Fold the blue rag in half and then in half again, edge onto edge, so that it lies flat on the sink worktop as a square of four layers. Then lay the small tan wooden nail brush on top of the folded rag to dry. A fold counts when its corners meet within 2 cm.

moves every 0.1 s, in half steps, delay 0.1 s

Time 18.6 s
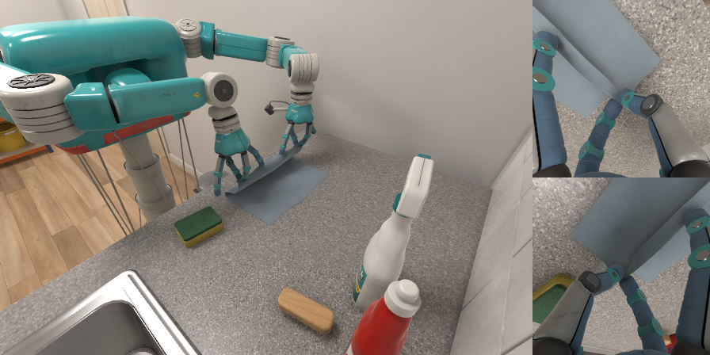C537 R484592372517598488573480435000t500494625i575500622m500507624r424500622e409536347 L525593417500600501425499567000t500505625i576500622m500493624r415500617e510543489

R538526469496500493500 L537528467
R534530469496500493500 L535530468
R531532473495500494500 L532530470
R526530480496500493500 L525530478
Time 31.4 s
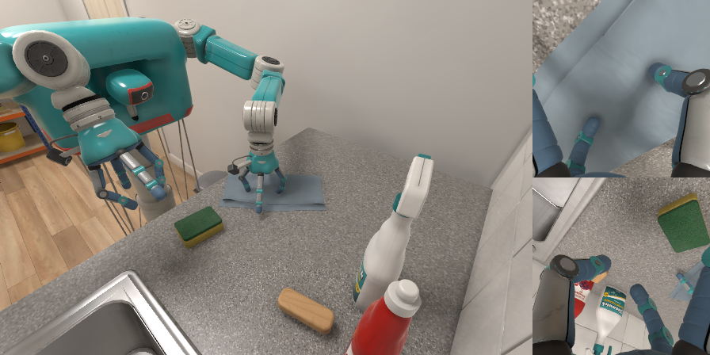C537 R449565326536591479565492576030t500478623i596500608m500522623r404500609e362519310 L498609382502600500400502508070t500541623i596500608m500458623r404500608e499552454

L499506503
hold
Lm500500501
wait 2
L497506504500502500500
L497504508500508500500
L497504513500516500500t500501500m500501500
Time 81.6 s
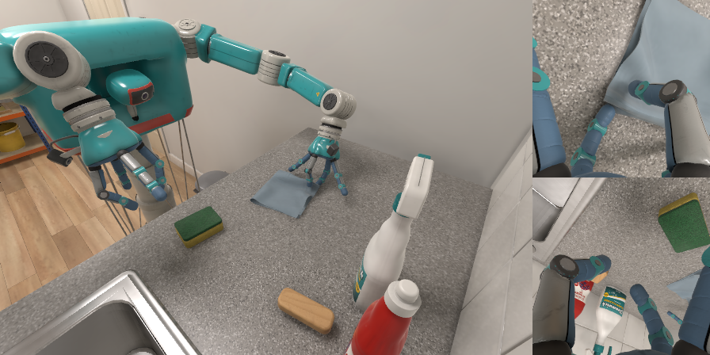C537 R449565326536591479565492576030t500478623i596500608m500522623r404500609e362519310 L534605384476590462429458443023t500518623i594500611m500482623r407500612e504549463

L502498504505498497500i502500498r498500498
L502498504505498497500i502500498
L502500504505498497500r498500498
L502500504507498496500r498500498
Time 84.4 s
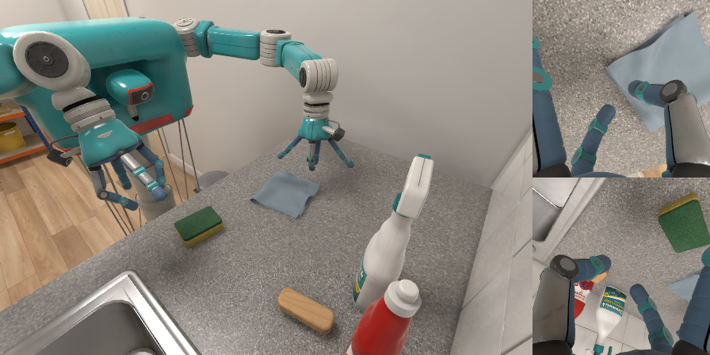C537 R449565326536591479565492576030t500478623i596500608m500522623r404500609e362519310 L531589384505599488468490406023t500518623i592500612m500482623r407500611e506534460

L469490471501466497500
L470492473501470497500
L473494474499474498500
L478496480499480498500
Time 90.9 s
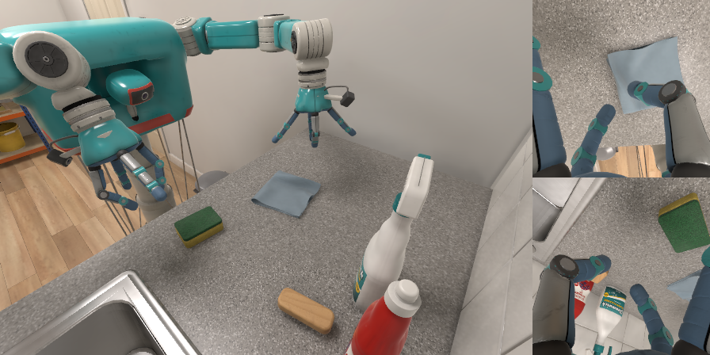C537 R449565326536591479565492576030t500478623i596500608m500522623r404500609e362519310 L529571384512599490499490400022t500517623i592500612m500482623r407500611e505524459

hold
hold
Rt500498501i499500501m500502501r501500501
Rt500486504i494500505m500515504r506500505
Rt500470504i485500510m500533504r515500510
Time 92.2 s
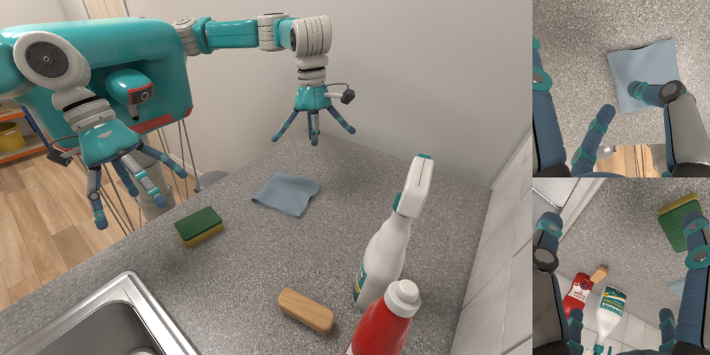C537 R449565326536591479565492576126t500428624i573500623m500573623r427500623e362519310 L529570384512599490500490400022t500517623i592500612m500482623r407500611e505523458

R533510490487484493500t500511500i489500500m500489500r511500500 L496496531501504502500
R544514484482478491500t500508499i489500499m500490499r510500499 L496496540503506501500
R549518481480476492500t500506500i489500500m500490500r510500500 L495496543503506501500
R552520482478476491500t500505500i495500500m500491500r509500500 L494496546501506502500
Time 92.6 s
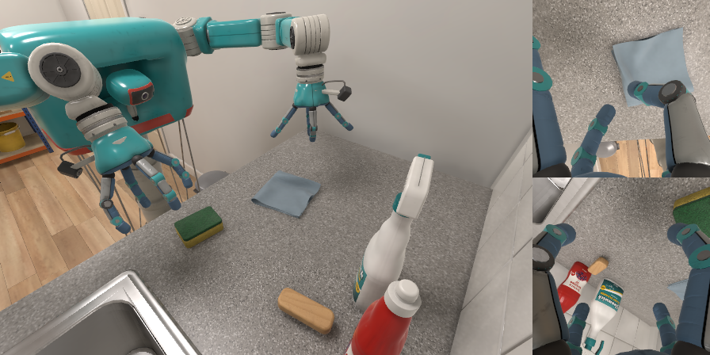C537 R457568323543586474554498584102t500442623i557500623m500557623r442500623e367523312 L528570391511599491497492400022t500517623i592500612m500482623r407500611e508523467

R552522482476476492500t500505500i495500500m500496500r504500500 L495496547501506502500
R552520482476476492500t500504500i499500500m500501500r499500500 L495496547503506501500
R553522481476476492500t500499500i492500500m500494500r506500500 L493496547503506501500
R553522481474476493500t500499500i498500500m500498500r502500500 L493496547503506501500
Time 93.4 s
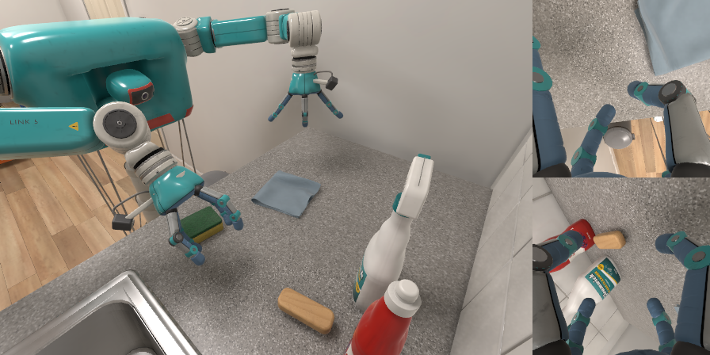C537 R480578314561571464525526593087t500449623i548500623m500549624r451500624e378531316 L527570409509599493489494401022t500517623i592500612m500482623r407500611e511522484

R553526481472482494500t500499500i504500500m500503500r496500500 L495496547503506501500
R552528482470482495500m500503500r497500500 L495496547501508502500
R550526483470482495500 L494496546501506502500
R545524483473484496500 L494496541503506501500
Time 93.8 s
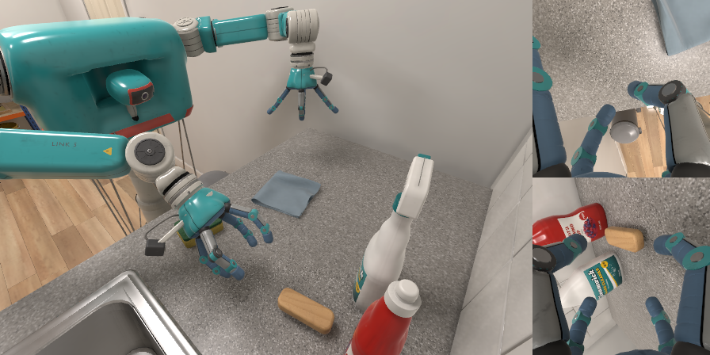C537 R492584310569560459513545588084t500451623i548500623m500548623r452500623e385536321 L525569419507600494484495401022t500517623i592500612m500482623r407500611e511521493

R537518485478488496500 L495496534
R528514490483492498500i501500500 L496498527501504502500
R520508494488496499500 L497498520
R508502498495498498500
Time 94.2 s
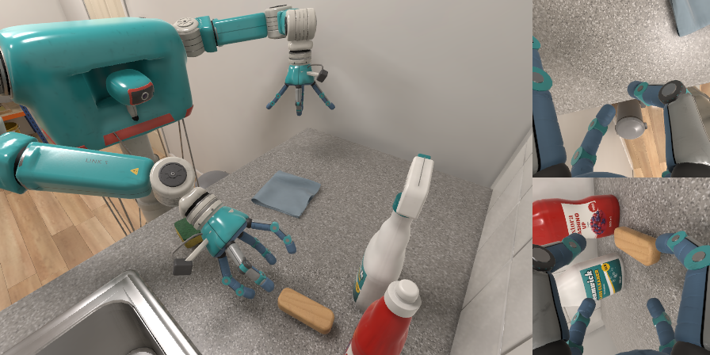C537 R501589306574551457505559580086t500450623i549500623m500549623r451500623e392542327 L525569427506600495480496402022t500517623i592500612m500482623r407500611e510521500

hold
hold
hold
R507506496499500498500t500502500i497500500m500497500r503500500
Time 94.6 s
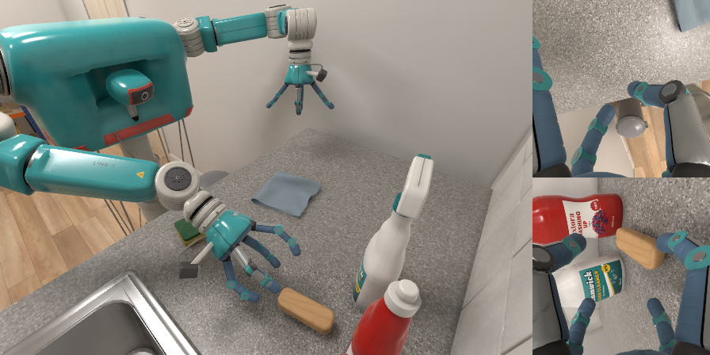C537 R502590306575550456505561579086t500450623i550500623m500549623r451500623e393543328 L524569428505600495480496402022t500517623i592500612m500482623r407500611e510521501

R515516490497498495500t500506500i491500500m500491500r509500500
R522524486496498493500t500502500i498500500m500497500r503500500
R528524484495498491500t500507499i491500499m500491499r509500499
R527524486495500491500t500499500i502500500m500502500r498500500
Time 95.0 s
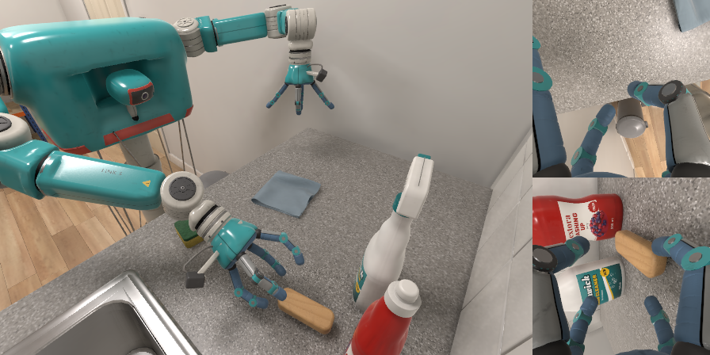C537 R506593303577547456506562578077t500454623i545500623m500544623r456500623e395547331 L525569428505600495480496402022t500517623i592500612m500482623r407500611e510521501

R523518488496500493500m500503500r497500500
R518512491
R512508492498500496500
R507500496
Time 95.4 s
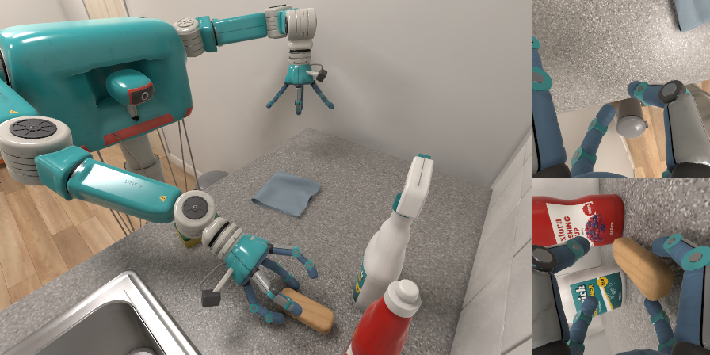C537 R511598300579542456509564577078t500454623i546500623m500545623r455500623e402552342 L525569428505600495480496402022t500517623i592500612m500482623r407500611e510521501

hold
hold
hold
Ri494500500m500495500
Ri497500501m500497501
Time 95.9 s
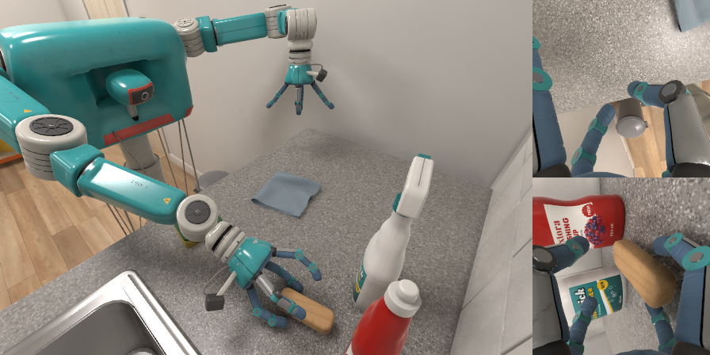C537 R512599300579541455510564576079t500453623i546500623m500546623r454500623e404554346 L525569428505600495480496402022t500517623i592500612m500482623r407500611e510521501

Ri497500501
Ri497500501m500497501
Ri497500501m500497501
Ri497500501m500497501
Ri497500501m500497501
Ri497500501m500497501
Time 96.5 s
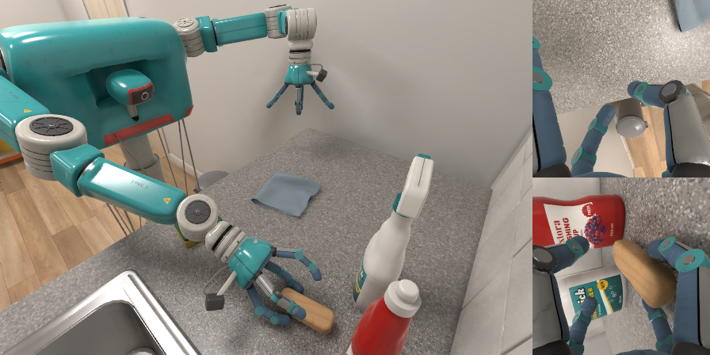C537 R512599300579541455510564576074t500453623i540500625m500541625r454500623e404554346 L525569428505600495480496402022t500517623i592500612m500482623r407500611e510521501

Ri497500501m500497501
Ri496500501m500497501
Ri496500500m500496501
Ri495500500m500496500
Ri495500500m500495500
Ri495500500m500495500
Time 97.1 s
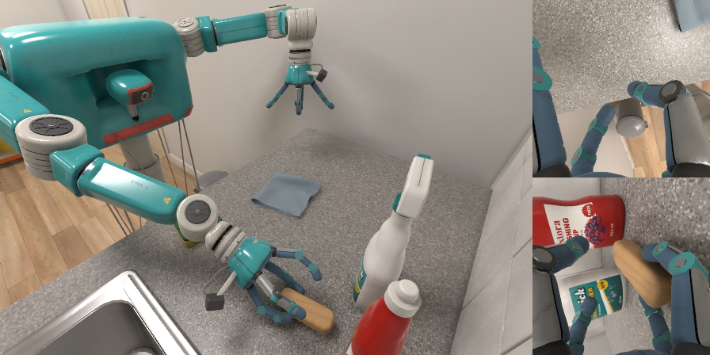C537 R512599300579541455510564576068t500453623i534500626m500535626r454500623e404554346 L525569428505600495480496402022t500517623i592500612m500482623r407500611e510521501

Ri495500500m500495500
Ri494500499m500495500
Rm500495499
Ri495500499
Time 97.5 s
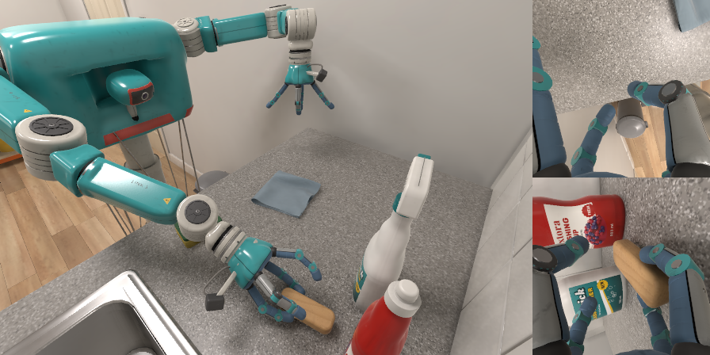C537 R512599300579541455510564576067t500453623i532500626m500533627r454500623e404554346 L525569428505600495480496402022t500517623i592500612m500482623r407500611e510521501

Ri496500499m500495499
hold
hold
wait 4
R498492501
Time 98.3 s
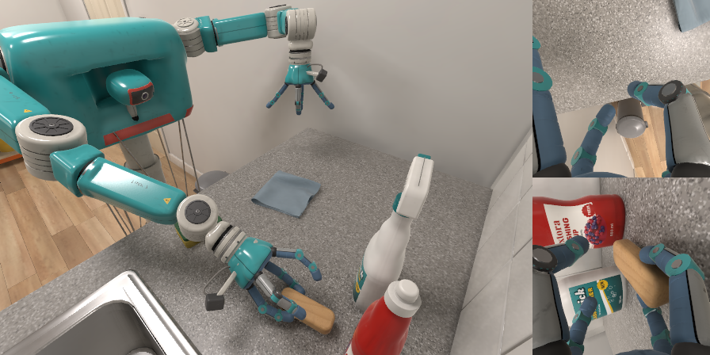C537 R512599300579541455510564576066t500453623i532500626m500533626r454500623e404554346 L525569428505600495480496402022t500517623i592500612m500482623r407500611e510521501

R498488501
R496482502
R493472504
R489464506
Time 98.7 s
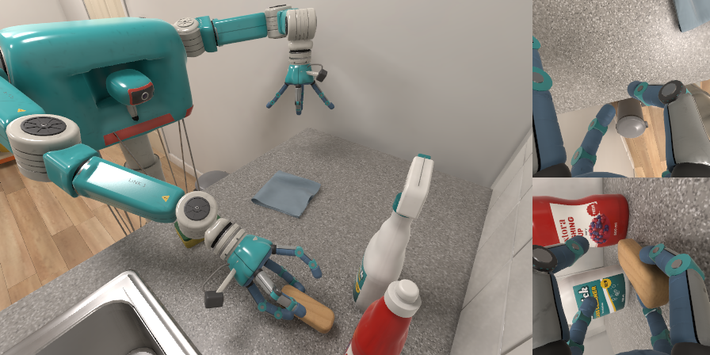C537 R512597300579541455510564576066t500453623i532500626m500533626r454500623e403552343 L525569428505600495480496402022t500517623i592500612m500482623r407500611e510521501

R486458507
R483458511
R488472506
R495488503
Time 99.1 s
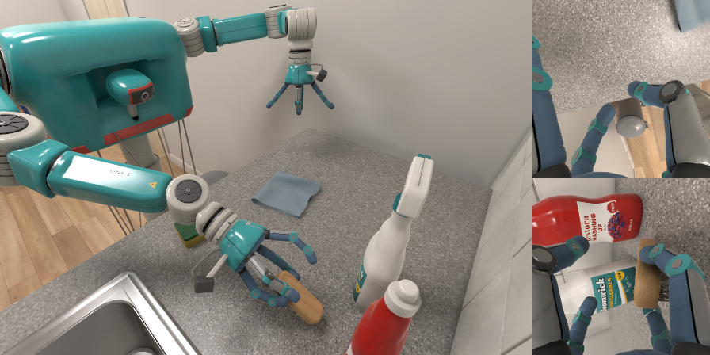C537 R509589302580541455510564576066t500453623i532500626m500533626r454500623e398547334 L525569428505600495480496402022t500517623i592500612m500482623r407500611e510521501

hold
hold
R498504501
R498510501
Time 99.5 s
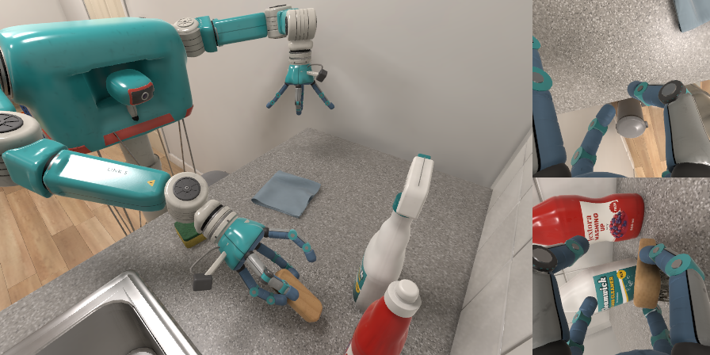C537 R509589302580541455510564576066t500453623i532500626m500533626r454500623e397547333 L525569428505600495480496402022t500517623i592500612m500482623r407500611e510521501

R497514504
R496512505
R491512505
R488510506e492502493
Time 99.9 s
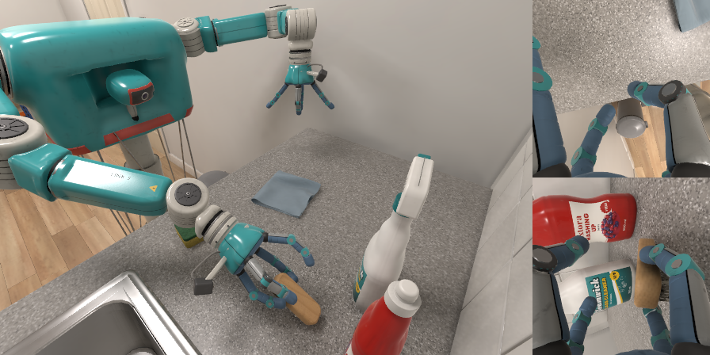C537 R509592302580541455510564576066t500453623i532500626m500533626r454500623e397549334 L525569428505600495480496402022t500517623i592500612m500482623r407500611e510521501

R484512508
R485512510
R484514508
R486512507
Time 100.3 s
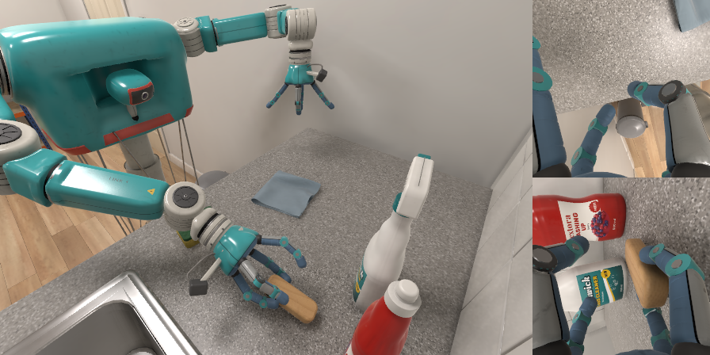C537 R505596304580541455510564576066t500453623i532500626m500533626r454500623e394551331 L525569428505600495480496402022t500517623i592500612m500482623r407500611e510521501

R488512508
R492512506
R495506503
R496502502
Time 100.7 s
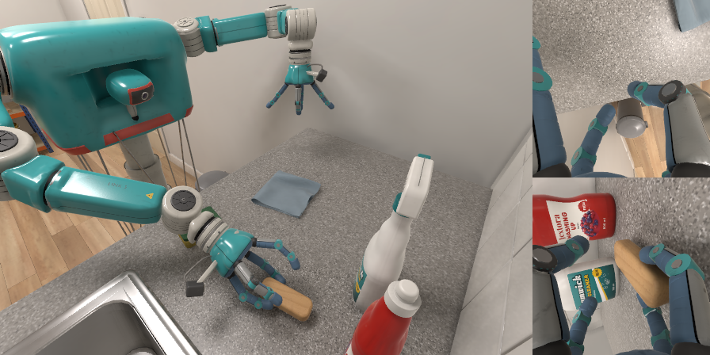C537 R504599305579541455510564576066t500453623i532500626m500533626r454500623e393552331 L525569428505600495480496402022t500517623i592500612m500482623r407500611e510521501

hold
hold
Ri506500500m500506500
Ri507500501m500507501
Ri507500501m500507501
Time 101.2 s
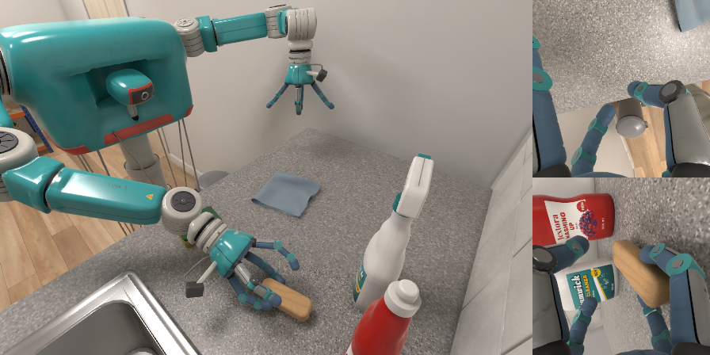C537 R504599305580541455510564576068t500453623i534500626m500535626r454500623e393553331 L525569428505600495480496402022t500517623i592500612m500482623r407500611e510521501

Ri505500500m500505500
Ri503500499m500503499
Ri503500499m500503499
Ri503500499m500503499
Ri503500499m500503499
Ri503500499m500503499
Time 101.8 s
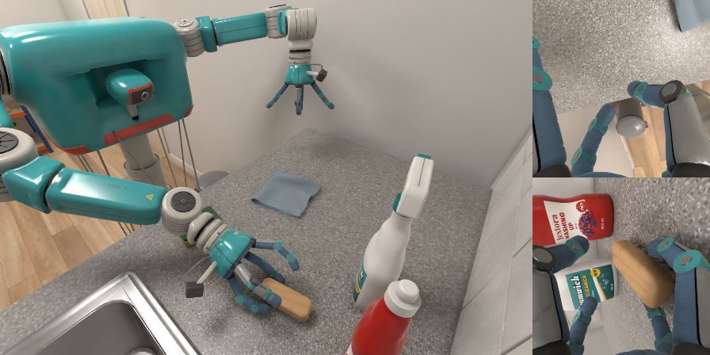C537 R504599305579541455510564576076t500453623i542500626m500543626r454500623e393553331 L525569428505600495480496402022t500517623i592500612m500482623r407500611e510521501

Ri503500499m500503499
Ri503500499m500503499
Ri503500499m500503499
R500498500i502500499m500501499
R509498495i500500499
R518496491m500499499
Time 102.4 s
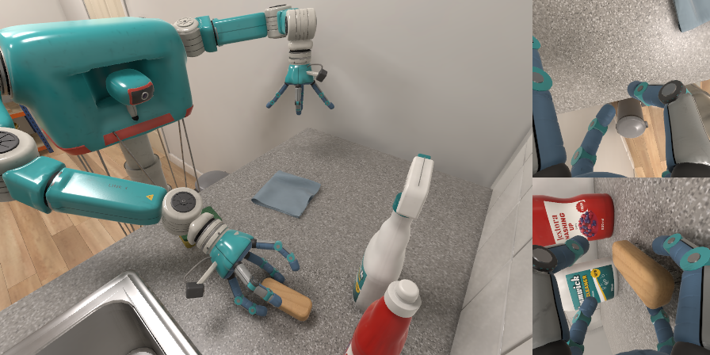C537 R504599304579541455510564576080t500453623i546500624m500546624r454500623e393553331 L525569428505600495480496402022t500517623i592500612m500482623r407500611e510521501

R520496492i499500499m500499499
R516496492m500499499
R509496495
hold
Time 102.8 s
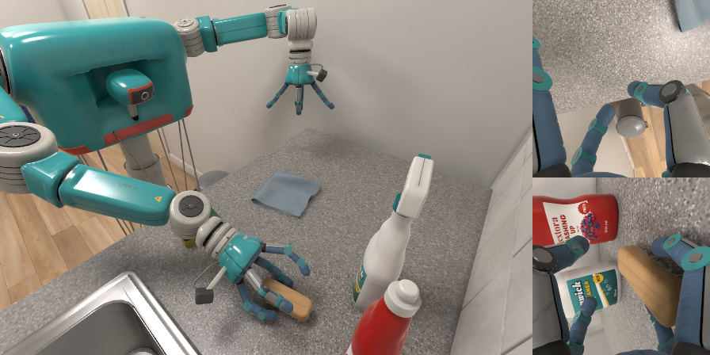C537 R508599302580541455510564576078t500453623i545500623m500545623r454500623e397553336 L525569428505600495480496402022t500517623i592500612m500482623r407500611e510521501

R498496501
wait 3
Ri496500501m500495501
Ri497500501m500497501
Ri493500500m500493500
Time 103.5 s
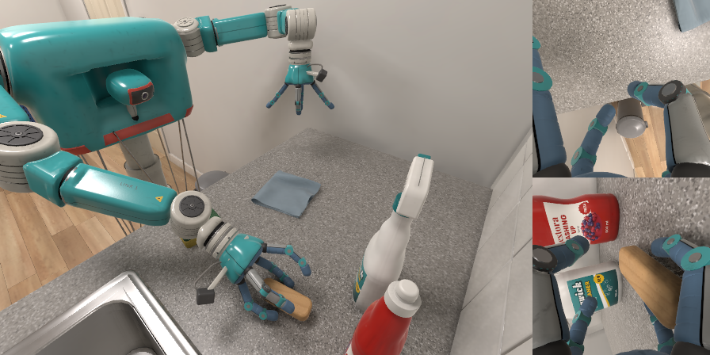C537 R508599302580541455510564576076t500453623i543500623m500543624r454500623e398553337 L525569428505600495480496402022t500517623i592500612m500482623r407500611e510521501

Ri493500499m500493499
Ri493500499m500493499
Ri494500499m500494499
Ri495500500m500495500
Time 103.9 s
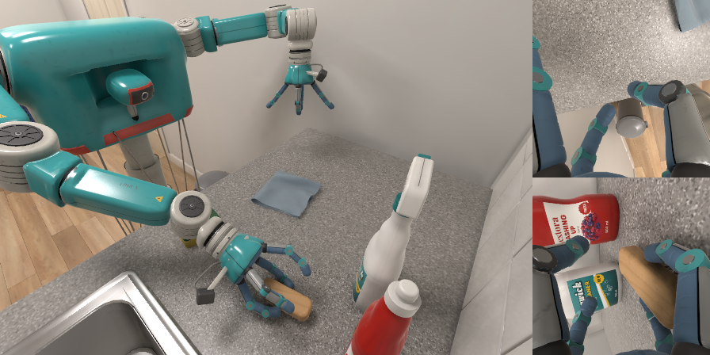C537 R508599302580541455510564576069t500453623i536500623m500536623r454500623e398553337 L525569428505600495480496402022t500517623i592500612m500482623r407500611e510521501

Ri495500500m500495500
Ri495500500m500495500
Ri495500499m500495499
hold
hold
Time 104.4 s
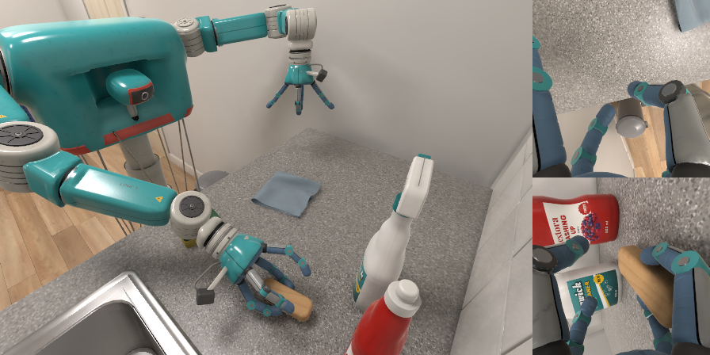C537 R508599302579541455510564576066t500453623i533500623m500533623r454500623e398553337 L525569428505600495480496402022t500517623i592500612m500482623r407500611e510521501

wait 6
R498494501
R498492501
R498488501
R496482502
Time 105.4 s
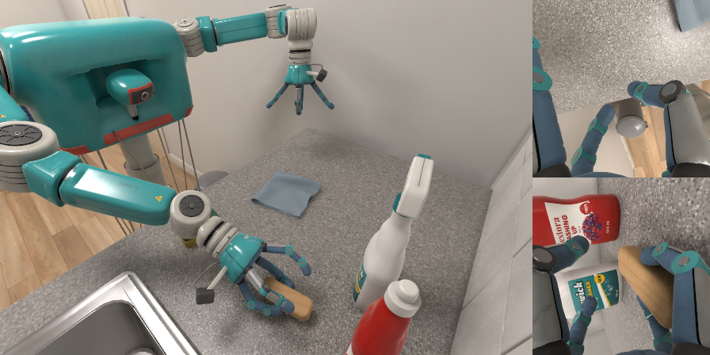C537 R508598302579541455510564576066t500453623i532500623m500533623r454500623e398552336 L525569428505600495480496402022t500517623i592500612m500482623r407500611e510521501

R496474502
R495468503
R492466506
R490466507
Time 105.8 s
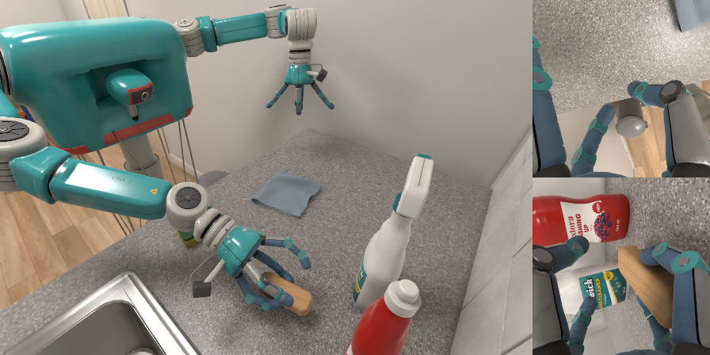C537 R507593302579541455510564576066t500453623i532500623m500533623r454500623e397550334 L525569428505600495480496402022t500517623i592500612m500482623r407500611e510521501

R491476505
hold
hold
hold
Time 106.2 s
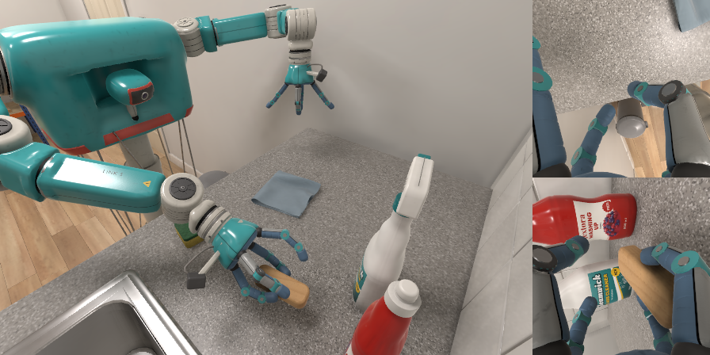C537 R506590303579541455510564576066t500453623i532500623m500533623r454500623e394547330 L525569428505600495480496402022t500517623i592500612m500482623r407500611e510521501

R502492517500496500500
R504488534500492500500
R506484551501488502500
R509482565501484502500
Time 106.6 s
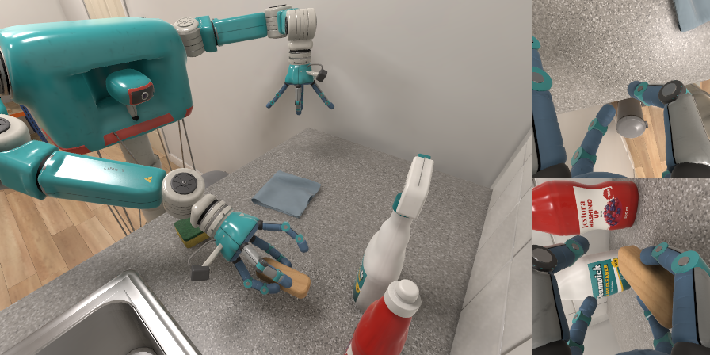C537 R507589308581541459506564576066t500453623i532500623m500533623r454500623e394546330 L525569428505600495480496402022t500517623i592500612m500482623r407500611e510521501

R511482582499482503500
R515482594499478503500
R517484602501476502500
R518488604503476501500
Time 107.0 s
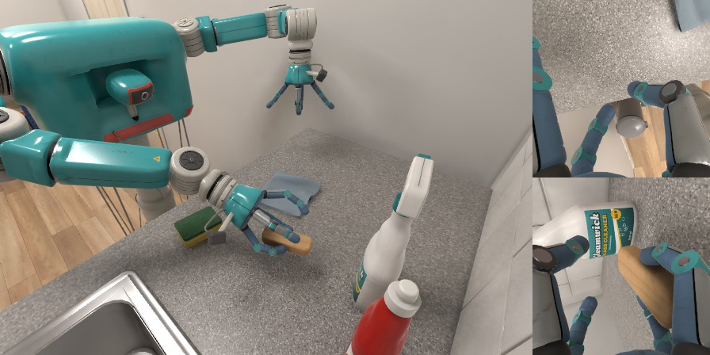C537 R510586326586543471494564576066t500453623i532500623m500533623r454500623e395543330 L525569428505600495480496402022t500517623i592500612m500482623r407500611e510521501

R518492604500476500500
R519496603500476500500
R518502604500476500500
R518504601500478500500
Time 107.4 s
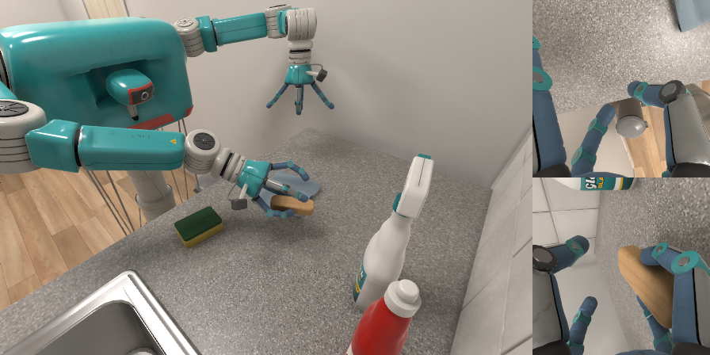C537 R515585349589543487480564574066t500453623i532500623m500533623r454500623e400542335 L525569428505600495480496402022t500517623i592500612m500482623r407500611e510521501

R518508601501478497500
R519510598501478497500
R517510586501482497500
R513508570499484498500
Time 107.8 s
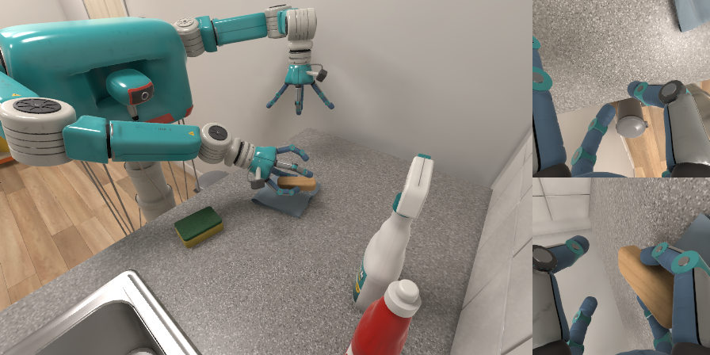C537 R519588371591542502469564570066t500453623i532500623m500533623r454500623e406544343 L525569428505600495480496402022t500517623i592500612m500482623r407500611e510521501

R508508550499488498500
R506504533501492497500
R501502520
R499498507
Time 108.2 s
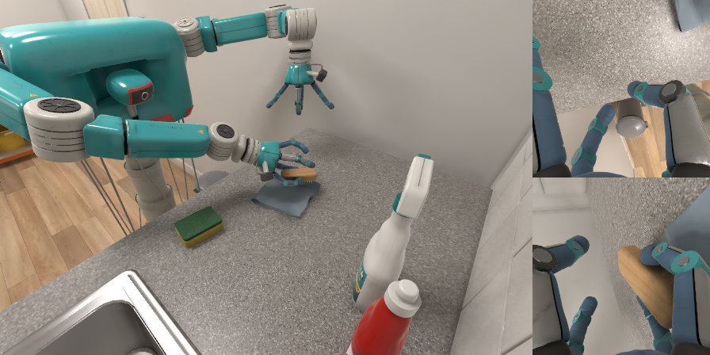C537 R522590381591541509464564568066t500453623i532500623m500533623r454500623e409547350 L525569428505600495480496402022t500517623i592500612m500482623r407500611e510521501

hold
hold
hold
R497500499
R496506500
